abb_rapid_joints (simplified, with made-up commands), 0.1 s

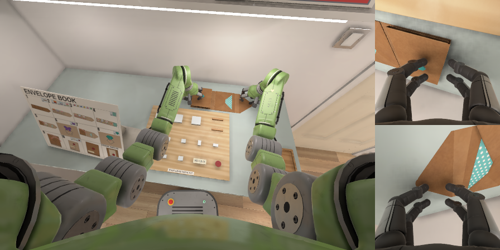R joints 19 23 20 66 156 107 57, 657 -352 26, 38 6 -92, 28 94 18, 32, tips 19 -24 146, 18 24 147, -18 24 147, -18 -24 146. L joints -19 30 15 62 157 99 79, 671 -36 32, 34 -24 -91, 4 97 -25, 40, tips 18 28 146, 18 -28 146, -18 -28 146, -18 28 146. Torso joints 682. Base. Head 0 60. Camera 100 -1 691, 50 0 -87, 0 -100 0
T_ROB_R: MoveAbsJ [19.4,22.9,20.1,66.0,156.3,107.3,56.7], v10, fine, tool0;
T_ROB_R: g_MoveTo 32.1;
T_ROB_R: Set_thumb [18.5,-24.1,145.9];
T_ROB_R: Set_index [18.4,24.0,146.8];
T_ROB_R: Set_middle [-18.4,23.8,146.8];
T_ROB_R: Set_ring [-18.4,-23.6,146.2];
T_ROB_L: MoveAbsJ [-18.9,30.0,14.9,61.7,156.5,99.1,79.2], v10, fine, tool0;
T_ROB_L: g_MoveTo 40.1;
T_ROB_L: Set_thumb [18.1,28.0,146.2];
T_ROB_L: Set_index [18.4,-28.1,146.4];
T_ROB_L: Set_middle [-18.4,-27.7,146.3];
T_ROB_L: Set_ring [-18.4,28.0,146.2];
Set_torso [681.7];
Set_base [0.0,0.0,0.0];
Set_head [-0.1,60.1];

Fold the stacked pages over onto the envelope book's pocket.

T_ROB_R: MoveAbsJ [19.5,22.9,19.7,65.8,156.8,106.7,56.9], v30, fine, tool0;
T_ROB_R: g_MoveTo 34.0;
T_ROB_R: Set_thumb [18.4,-26.0,148.0];
T_ROB_R: Set_index [18.4,23.5,146.1];
T_ROB_R: Set_middle [-18.4,24.0,146.0];
T_ROB_R: Set_ring [-18.4,-24.0,146.3];
T_ROB_L: MoveAbsJ [-18.9,30.1,14.8,61.5,156.6,98.9,79.2], v20, fine, tool0;
T_ROB_L: Set_thumb [18.1,27.9,146.2];
T_ROB_L: Set_index [18.4,-28.2,146.5];
T_ROB_L: Set_middle [-18.4,-27.8,146.2];
Set_base [0.0,0.1,0.0];
Set_head [0.0,60.1];
